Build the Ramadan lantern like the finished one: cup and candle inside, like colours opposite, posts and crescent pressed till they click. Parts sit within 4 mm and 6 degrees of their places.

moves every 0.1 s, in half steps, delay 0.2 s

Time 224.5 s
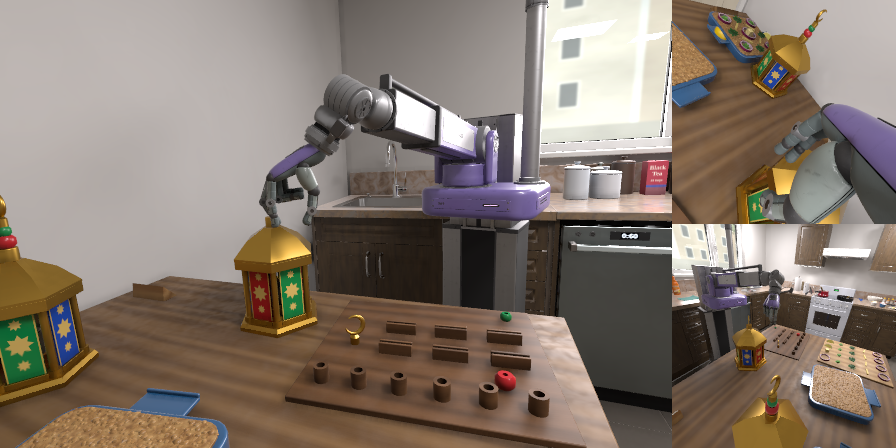C510 R479525412500600500400500505040t515520622i523575623m506575623r492531578l482532570e520478437

R574540421501514498500
R578542427501512498500
R585542433498512499500
R590546442498512499500
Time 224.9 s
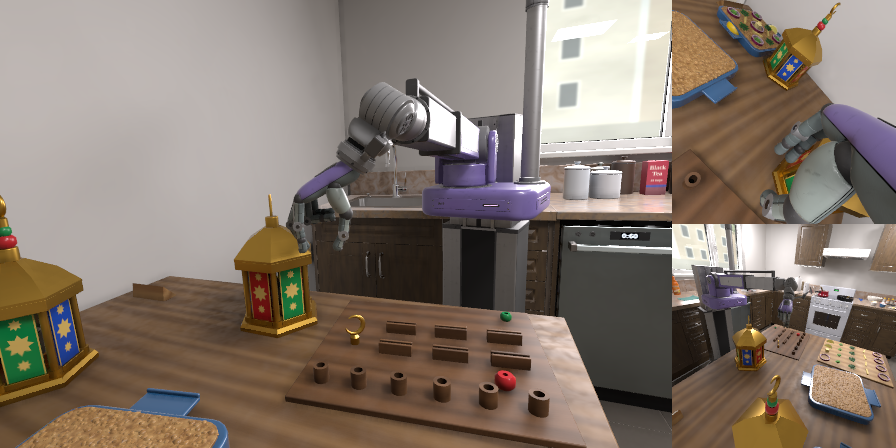C510 R493534395500600500401500515040t515520622i523575623m506575623r492531578l482532570e531484419

R592546449498512499500
R596546455501512498500
R598546460500512500500
R600546467500512500500
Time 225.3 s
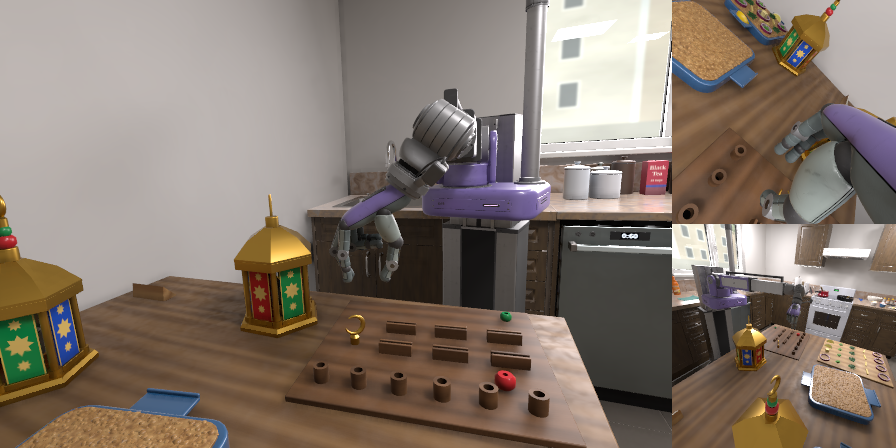C510 R511543383499600500403500523040t515520622i523575623m506575623r492531578l482532570e546492406

R600548471499512497500
R601548476499512497500
R602552478501512498500
R599552481500510500500
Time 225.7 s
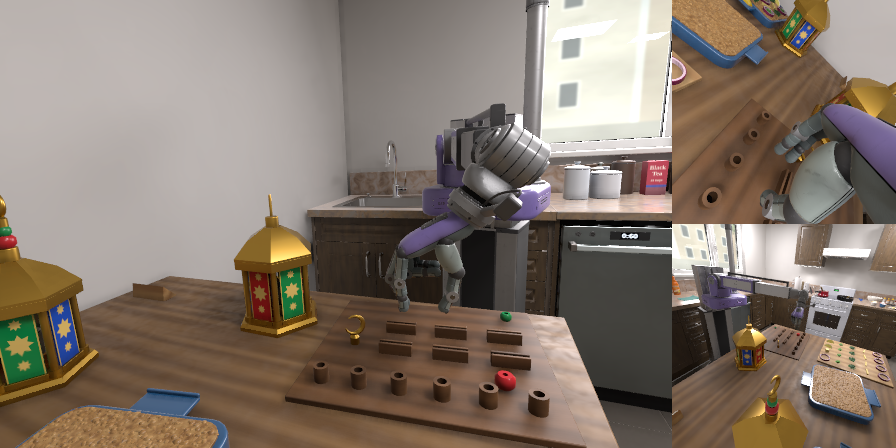C510 R530553376500600500405500531040t515520622i523575623m506575623r492531578l482532570e562501397

R595554484500510500500
R579550489501510498500
R557544491
R533532497499504497500
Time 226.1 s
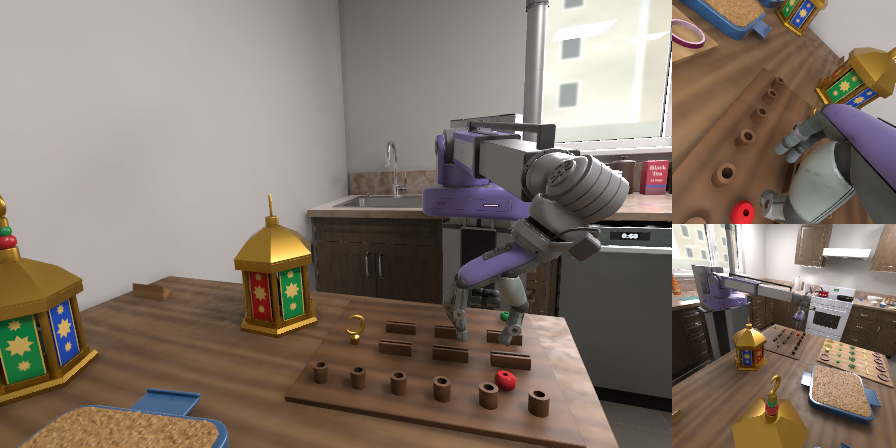C510 R550564372499600500407499538040t515520622i523575623m506575623r492531578l482532570e579510391

R515514501
hold
hold
hold
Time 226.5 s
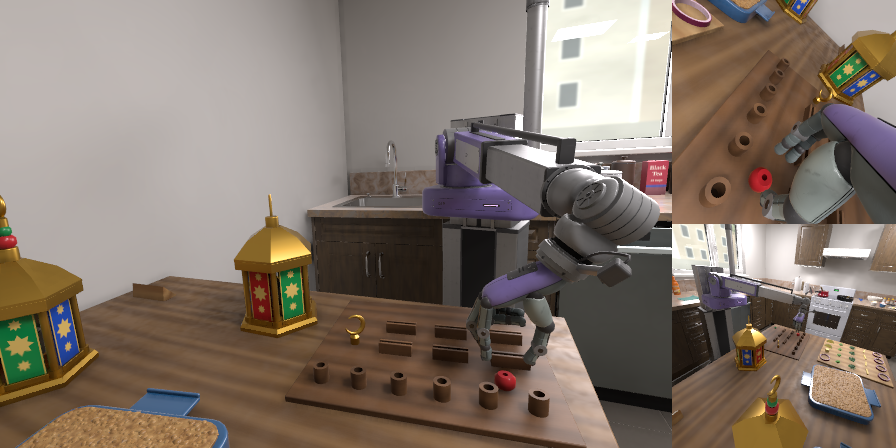C510 R556570371500600500409500540040t515520622i523575623m506575623r492531578l482532570e585516389

hold
hold
R497496501
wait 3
R499512504
R499526504
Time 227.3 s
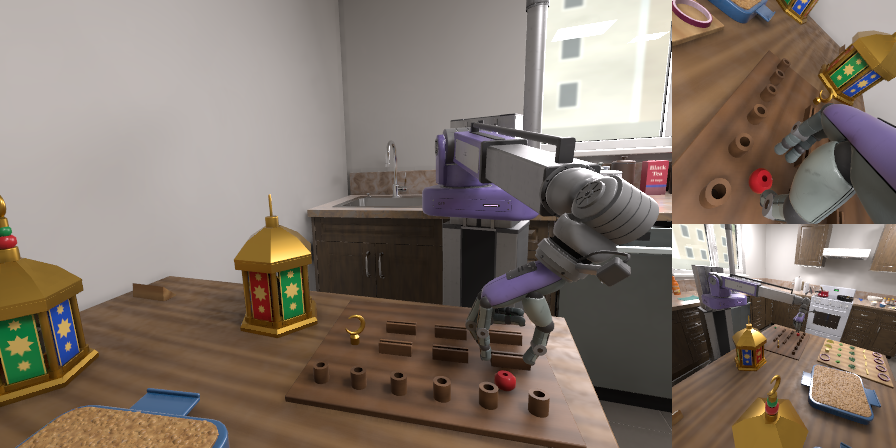C510 R556569371500600500408500540040t515520622i523575623m506575623r492531578l482532570e585516388

R499538504
R497538501
R499532502
R499524502
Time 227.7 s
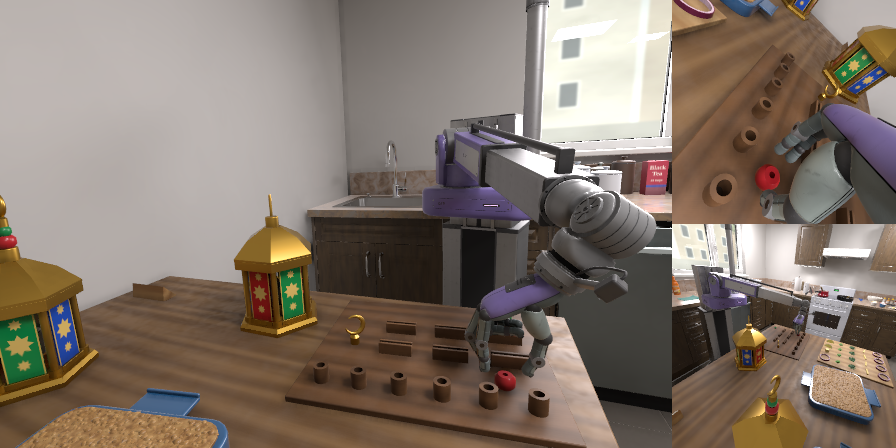C510 R555575371500600500408500540040t515520622i523575623m506575623r492531578l482532570e585520389

hold
R499502502
hold
Rt500503500i500492500m500496500
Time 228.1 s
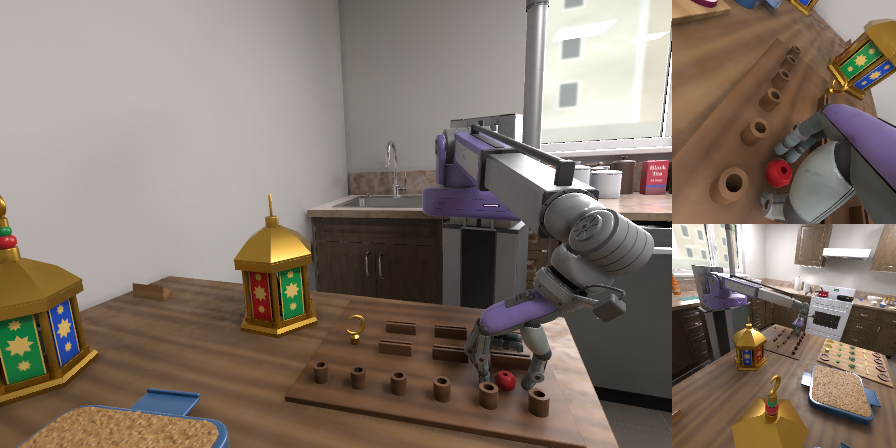C510 R555579371500600500408500540040t515520622i523575623m506575623r492531578l482532570e585525388

Rt500504500i500490500m500495500
Rt500504500i500490499m500495500
Rt500504500i500491499m500495500
Rt500504500i500493499m500495500
Rt500504500m500495500
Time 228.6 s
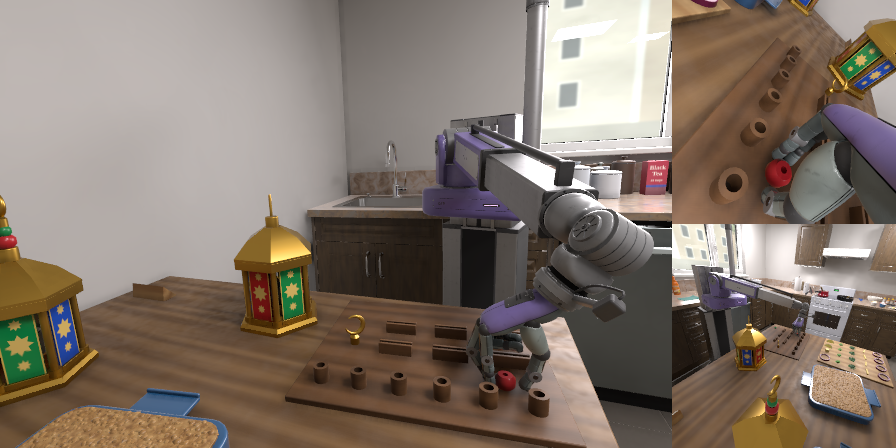C510 R555579371500600500408500540029t515524622i523566623m506570623r492531578l482532570e585525388

Rt501500500i500501500m500495500
Rm500495500
Rm500495500
Rm500495500
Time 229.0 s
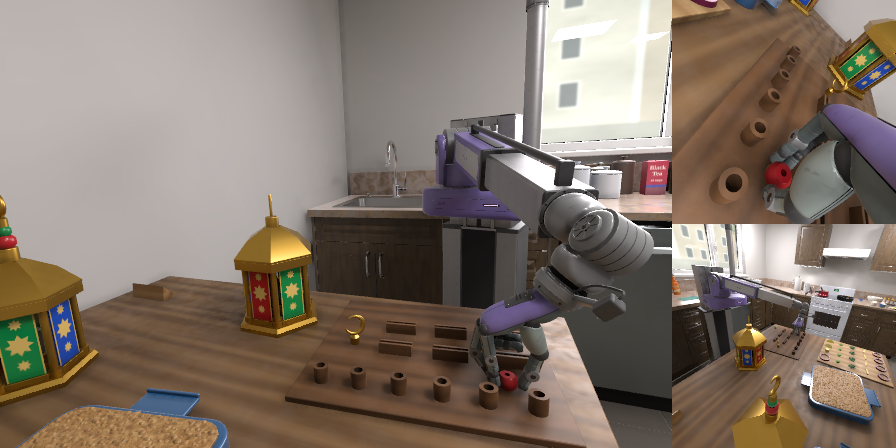C510 R555579371500600500408500540022t515526622i524561623m506564623r492531578l482532570e585525388

Rt500506499i500497500m500499499r500500499
Rt500512497i500495499m500498498r500499496l501499497
Rt500513497i499495499l501499496
Ri499495499m500494498r500499496l502499496
